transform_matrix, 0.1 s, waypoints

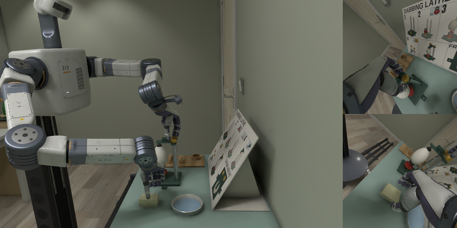R 508 -154 861, -1 0 -100, -20 98 0, 62, tips 15 8 125, 21 85 126, 4 85 125, -12 85 122, -28 88 109. L 555 12 1016, -1 1 -100, -24 -97 0, 35, tips 15 -22 124, 24 -72 125, 6 -72 125, -10 -40 66, -22 -39 60. Base. Camera 853 -913 1340, -30 93 -24, 95 29 -6
right matrix: -0.979 -0.203 -0.009 0.508 -0.203 0.979 0.001 -0.154 0.008 0.003 -1.000 0.861; gripper: 0.062; thumb: 0.015 0.008 0.125; index: 0.021 0.085 0.126; middle: 0.004 0.085 0.125; ring: -0.012 0.085 0.122; little: -0.028 0.088 0.109
left matrix: 0.970 -0.242 -0.007 0.555 -0.242 -0.970 0.005 0.012 -0.008 -0.003 -1.000 1.016; gripper: 0.035; thumb: 0.015 -0.022 0.124; index: 0.024 -0.072 0.125; middle: 0.006 -0.072 0.125; ring: -0.010 -0.040 0.066; little: -0.022 -0.039 0.060
base: 0.000 0.000 0.000

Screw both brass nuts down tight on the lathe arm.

right matrix: -0.980 -0.197 -0.005 0.508 -0.197 0.980 -0.002 -0.153 0.005 -0.001 -1.000 0.862
left matrix: 0.973 -0.230 -0.004 0.558 -0.230 -0.973 0.003 0.010 -0.005 -0.002 -1.000 1.007; ring: -0.010 -0.040 0.065; little: -0.021 -0.039 0.059
base: 0.000 0.000 -0.001
